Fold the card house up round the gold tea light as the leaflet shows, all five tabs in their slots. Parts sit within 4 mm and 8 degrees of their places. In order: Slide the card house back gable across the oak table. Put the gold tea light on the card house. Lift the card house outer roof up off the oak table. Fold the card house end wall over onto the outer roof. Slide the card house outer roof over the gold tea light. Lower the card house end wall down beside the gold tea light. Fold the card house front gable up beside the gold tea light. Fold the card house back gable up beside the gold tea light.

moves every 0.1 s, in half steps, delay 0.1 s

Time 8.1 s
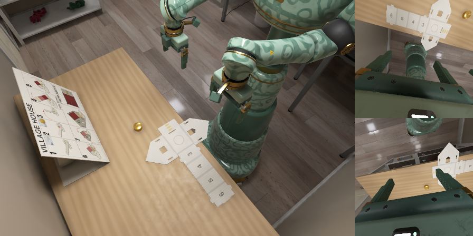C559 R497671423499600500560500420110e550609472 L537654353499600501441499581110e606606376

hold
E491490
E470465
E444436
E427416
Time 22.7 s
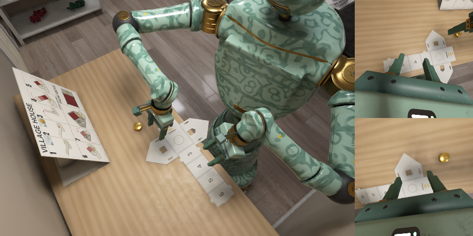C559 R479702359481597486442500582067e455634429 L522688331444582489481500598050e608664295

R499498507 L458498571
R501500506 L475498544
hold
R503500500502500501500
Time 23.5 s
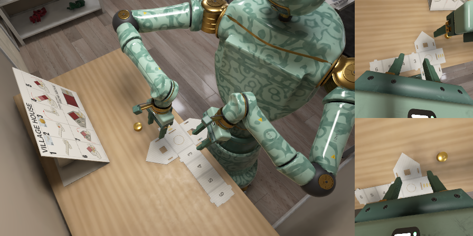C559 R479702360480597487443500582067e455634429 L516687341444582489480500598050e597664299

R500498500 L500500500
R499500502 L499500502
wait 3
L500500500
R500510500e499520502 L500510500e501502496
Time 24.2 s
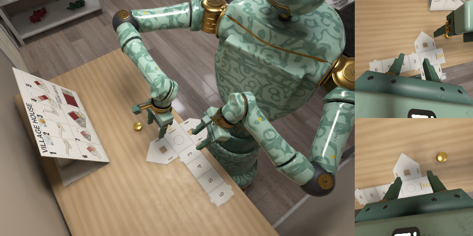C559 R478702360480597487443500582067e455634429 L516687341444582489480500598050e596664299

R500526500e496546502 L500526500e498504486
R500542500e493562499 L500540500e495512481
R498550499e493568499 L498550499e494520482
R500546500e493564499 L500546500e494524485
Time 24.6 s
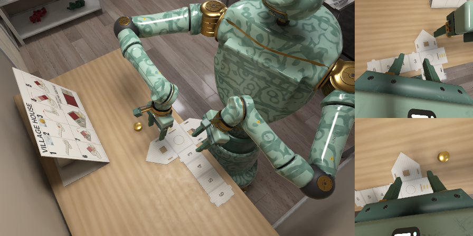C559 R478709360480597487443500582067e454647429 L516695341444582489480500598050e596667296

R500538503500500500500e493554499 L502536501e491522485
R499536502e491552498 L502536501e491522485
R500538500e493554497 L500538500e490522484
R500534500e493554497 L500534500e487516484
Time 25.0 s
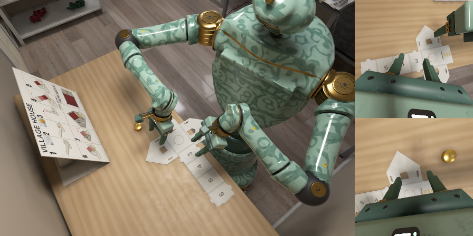C559 R478719360480597487443500582067e452659429 L516704341444582489480500598050e593672293

R502526501e491550498 L503526503e485508483
Re494532498 Le487494487
hold
hold
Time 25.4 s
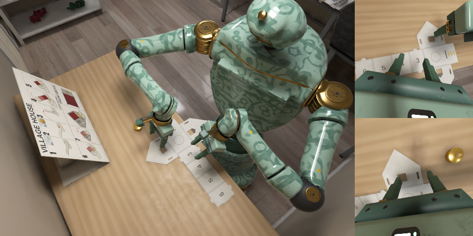C559 R478723360480597487443500582067e451666429 L516708341444582488480500598050e591672290

hold
hold
R503526500
R507548498497500500500
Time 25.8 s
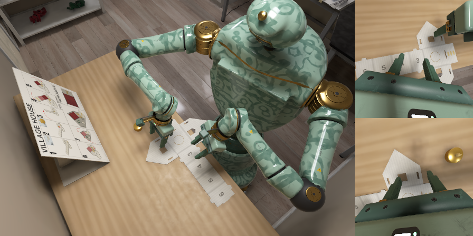C559 R478723360480597487443500582067e451667429 L516708341444582489480500598050e591672291

R506544499
R502526501
R500514500
hold
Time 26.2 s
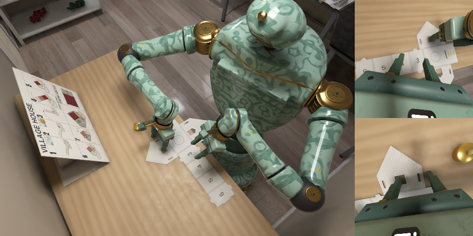C559 R479731360480597486443500582067e452671429 L516708341444582489480500598050e591672291

hold
hold
hold
R500504500500500500473
hold
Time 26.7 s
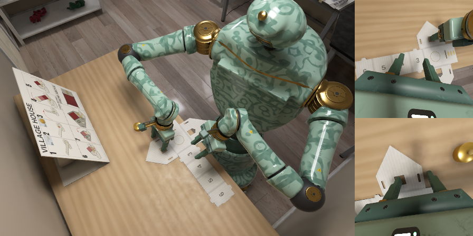C559 R479732360480597486443500582066e452671428 L516708341444582489480500598050e591672291

R504504498498500499500
hold
hold
hold
R480502477498498499504
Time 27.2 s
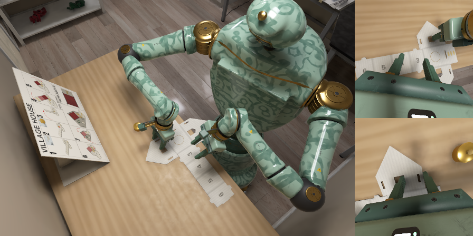C559 R479732360479597486443499582047e452671428 L516708341444582489480500598050e591672291

R457498455
R443500444
R437500441500498500500
R433502436
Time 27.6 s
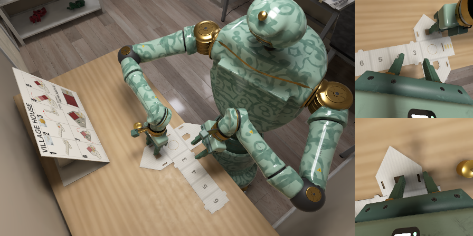C559 R470731350480597486442500582047e453670423 L516708341444582488480500598050e591672291

R500500500500500500500
hold
hold
hold
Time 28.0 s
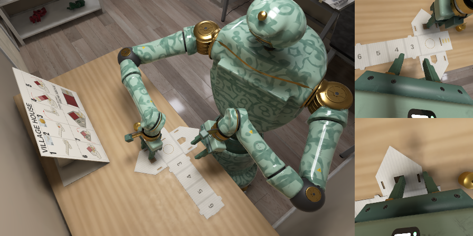C559 R468732349480597486442500581047e453670423 L516708341444582489480500598050e591672291

hold
R500498500
R498496499
R495492496
R486494486
R476496476
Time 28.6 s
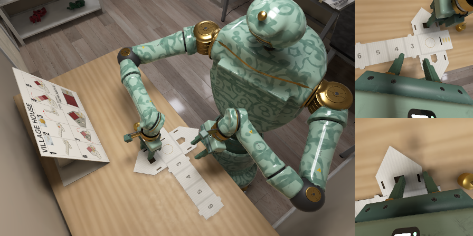C559 R466731347480597486442500581047e453670422 L516708341444582489480500598050e591672291

R471498472498498499500
R470498471
R476498476499498502500
R484498482
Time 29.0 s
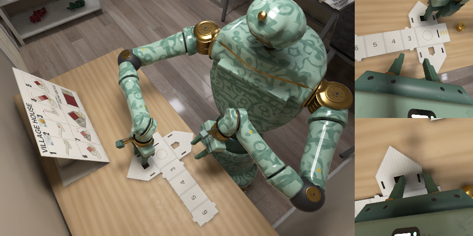C559 R460731341481597486441500581047e454670419 L516708341444582489480500598050e591672291

R491502492
R497504497500500500517
hold
hold
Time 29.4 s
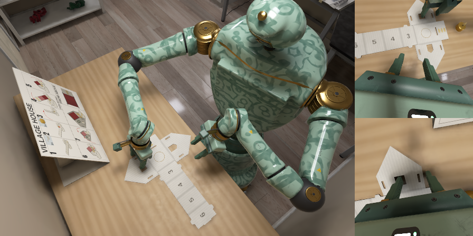C559 R458731340480597486441500581064e454670418 L516708341444582489480500598050e591672291

hold
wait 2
R501474508501496498500
R501450521503490497500
R498450550507474495500
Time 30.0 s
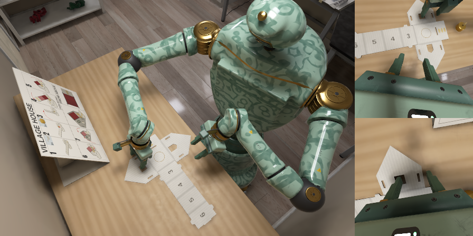C559 R458727341481597486439500579064e453667420 L516708341444582489480500598050e591672291

R495462583512456494500
R493472607516444490500
R493476620520438488511
R492478625520436488500
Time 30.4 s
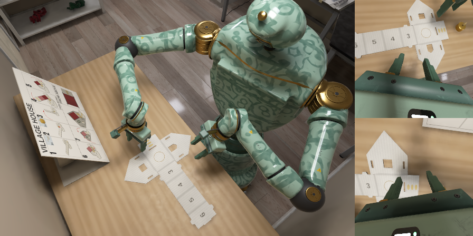C559 R457720360491599490416498554064e450660439 L516708341444582489480500598050e591672291

R494480616519440489500
R495488576512462492500
R499496530507484495500
hold
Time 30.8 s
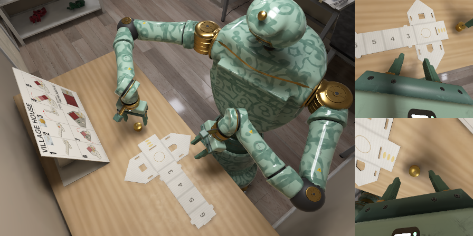C559 R456716379500600499402500521075e452657452 L516708341444582489480500598050e591672291

hold
hold
R502530501
R501562498500500500487
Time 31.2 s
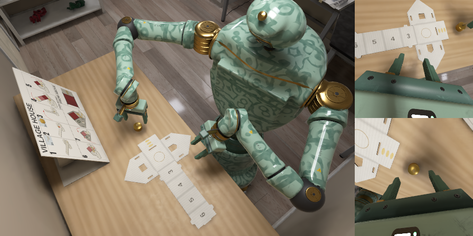C559 R456717380500600500402500520075e452658452 L516708341444582489480500598050e591672291

R500566500
R502550501
R502528501
R500512500
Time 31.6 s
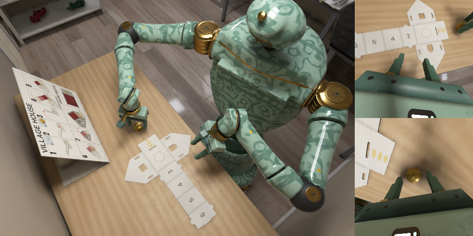C559 R456730380500600500402500520062e452662451 L516708341444582489480500598050e591672291

hold
hold
R502498501500500500469
hold
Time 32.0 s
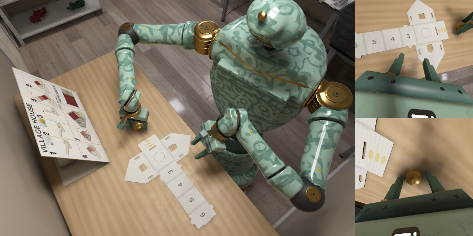C559 R456731380500600500402500520060e452663451 L516708341444582489480500598050e591672291

hold
hold
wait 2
R514474483499488502500
R527452463499476502500
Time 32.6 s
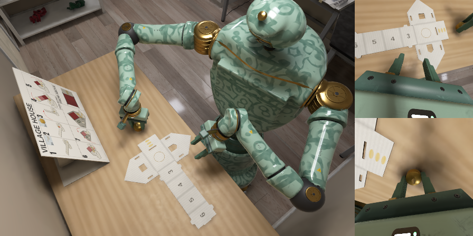C559 R456730379500600500402500519037e451662450 L516708341444582489480500598050e591672291

R539460449500466500500
R546480439501458498500
R552494429500450500500
R556498424500446500500
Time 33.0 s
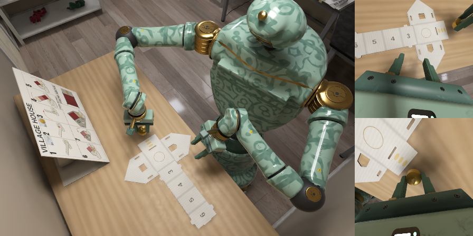C559 R465723367500600500400500490037e450660435 L516708341444582489480500598050e591672291

R555500426500448500500
R551504430497452500500
R544512438497458500500
R540518447498462499500
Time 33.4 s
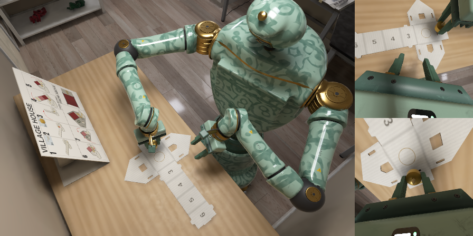C559 R477724351500600500412500453037e453660417 L516708341444582489480500598050e591672291

R526512467500476500500
R512504489500492500500
hold
hold
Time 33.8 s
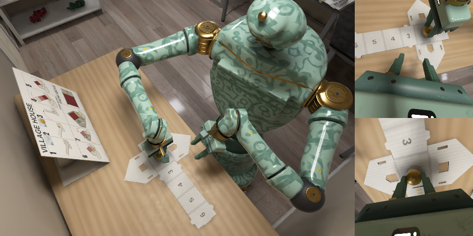C559 R481727345500600500419500441037e455661411 L516708341444582489480500598050e591672291

R500498500
hold
hold
hold
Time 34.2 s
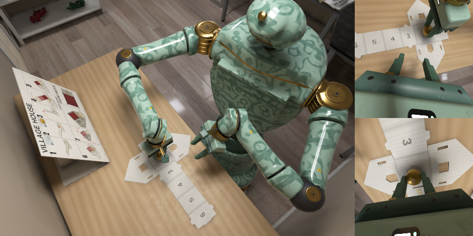C559 R481726345500600500419500441037e455661411 L516708341444582489480500598050e591672291

R497508500
R494514498
R496516499
R500512500
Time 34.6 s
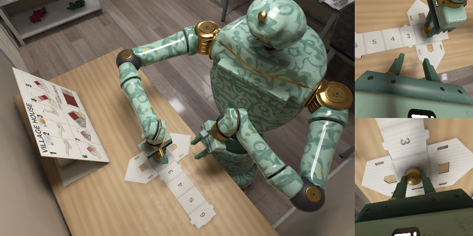C559 R480729345500600500419501441037e455662411 L516708341444582489480500598050e591672291

R502508501
R500504500499500502521
R499500502
hold
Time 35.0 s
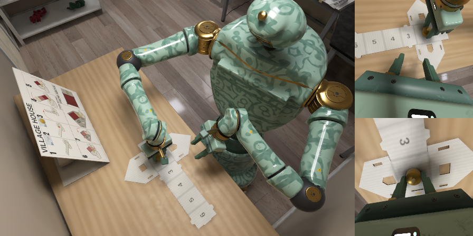C559 R480730345500600500419500441058e455663411 L516708341444582489480500598050e591672291

hold
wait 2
R506464492 L487514520
R515432481 L471528539
R531442461 L466532545
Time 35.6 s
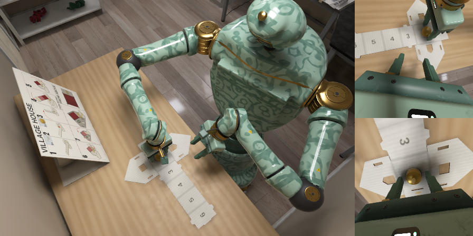C559 R481725343499600500419499441058e455659410 L514711344444582489480500598050e586674293

R549468436501498498540 L469532545
R565488416501500498540 L469532542
R572498407500500500540 L469530542
R572510407499500502540 L468532546
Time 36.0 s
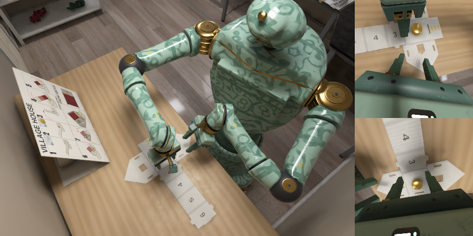C559 R492719328500600501419501441058e465657391 L506718353445582488480500598050e577679301

R569520411497500500540 L472528541
R562528416497500500540 L483516525
R557532423497500500526 L494506511
R536520452
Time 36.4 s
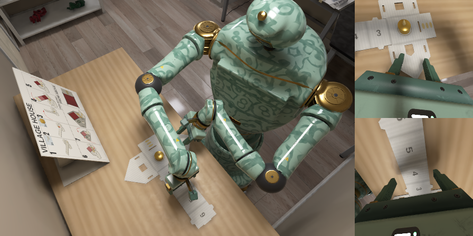C559 R506724309500600501419500441109e482661374 L501723360444582488480500598050e572682306

R514508483
R501502498
hold
R501500498500500500500
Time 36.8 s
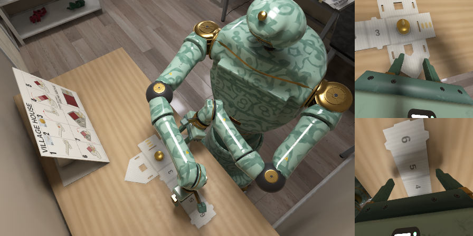C559 R510726305500600500419500441110e485662372 L501723361444582489480500598050e572682306

hold
hold
hold
R499516502500500500490 L503518500499502502500
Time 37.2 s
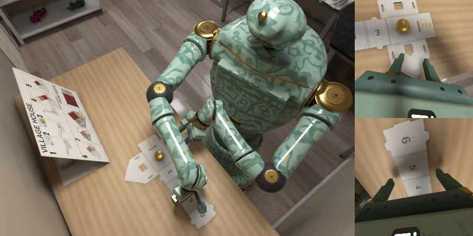C559 R510726305500600500419500441110e485662372 L501723361444582489480500598050e572682306

R499532502 L504534498
R499532502499500502500 L501536498500502500500
R499522502 L502528501
R499510502 L502514501
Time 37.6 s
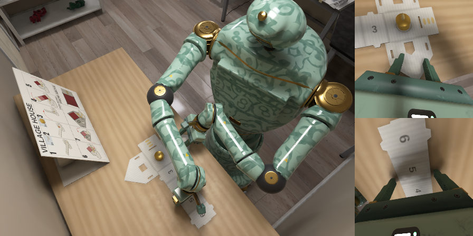C559 R509732305499600500419499441100e485665372 L502730360444582489481500598050e574686307

R500504500
hold
hold
R500504500500500500473
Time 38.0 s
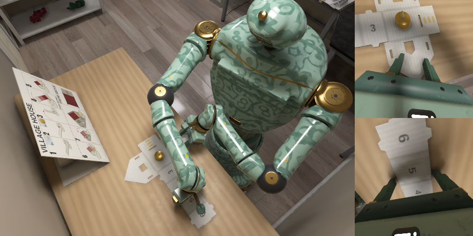C559 R509732305500600500419500441099e486666372 L502730360443581489481500598050e574687307

hold
hold
hold
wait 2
R500492500486500492500
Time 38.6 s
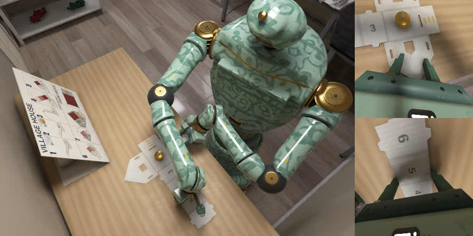C559 R509732305500600500419500441084e486666372 L502730360443581489481500598050e574687307

R499478502471500479500
R496458505458500469500
R492442509452500464500
R485428519444498458500
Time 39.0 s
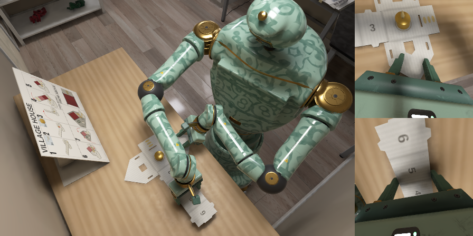C559 R509726305516596476419499441084e469671388 L502730360443581490482500598050e574687306

R476416530440498454500
R467416541441498455500
R463422550444498458500
R460438553449498464500
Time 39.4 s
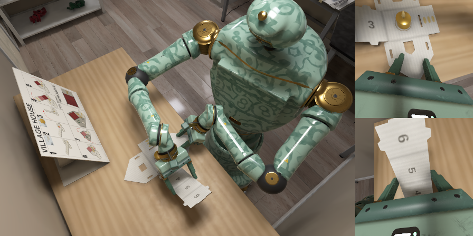C559 R504709312544565438419500441084e458685418 L502730360443581490482500598050e574687306

R461454551457498471500
R469470539471498479500
R480486522485498490500 L501510498
R498502499502498504500
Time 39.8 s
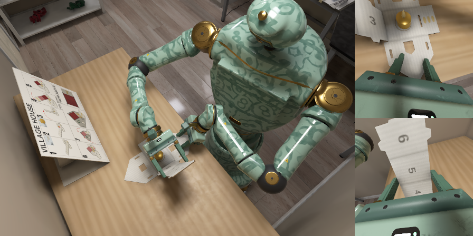C559 R498700321555535424419500441084e459693434 L502730360443581490482500598050e574687306

R513518477520500516500
R528536459539498529500
R537552450554498538500
R535560454557498541500
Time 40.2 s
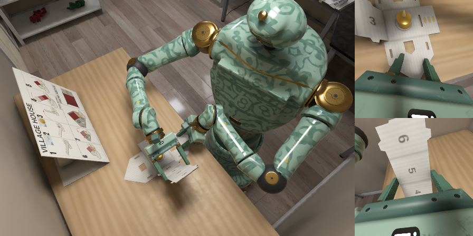C559 R502705315548557433419500442084e458683417 L502730360443581489481500598050e574687307

R531564461556498539500
R523560472551498536500
R517548483540498530500
R509530492526498518500
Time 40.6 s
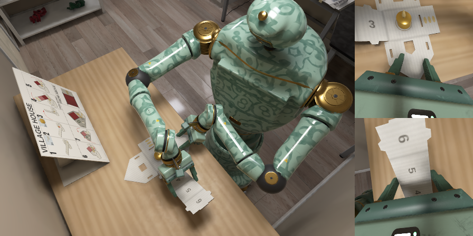C559 R508718307526590464419500441084e466670391 L502730360443581489481500598050e574687307

R504514498511498509522
hold
R500500500
hold
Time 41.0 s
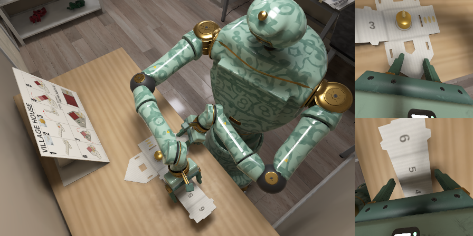C559 R508721306520594471419499441106e468669388 L502730360443581489481500598050e574687307

hold
hold
R485468522495500496500 L514480476502494504500
R466442545489500491500 L529454451504484511500
